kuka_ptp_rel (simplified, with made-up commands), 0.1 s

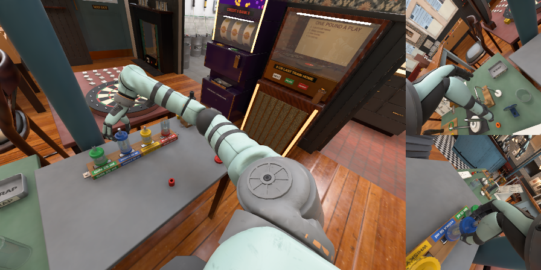R joints 64 49 -30 71 133 -110 -25, 568 -229 120, 0 -1 -100, 2 100 -1, 36, tips 12 14 105, 18 62 105, 3 62 105. L joints 97 75 -61 113 109 -101 93, 516 205 284, 0 0 -100, -100 0 0, 81, tips 13 10 103, 18 -89 104, 3 -90 105. Torso joints 233. Base. Head -52 37. Camera 119 -69 514, 40 -63 -67, -78 -61 11

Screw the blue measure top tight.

R: PTP_REL {A1 -1.93, A2 0.83, A3 1.24, A4 3.30, A5 -3.89, A6 3.84, A7 4.15}
R: GRIP(19.3)
R: SET_thumb({thumb_x 0.1, thumb_y 2.8, thumb_z -1.1})
R: SET_index({index_x 0.2, index_y -2.5, index_z -0.7})
R: SET_middle({middle_x -0.1, middle_y -1.6, middle_z -0.7})
L: PTP_REL {A1 -0.12, A2 -0.01, A3 -0.02, A4 0.06, A5 -0.11, A6 0.08, A7 0.01}
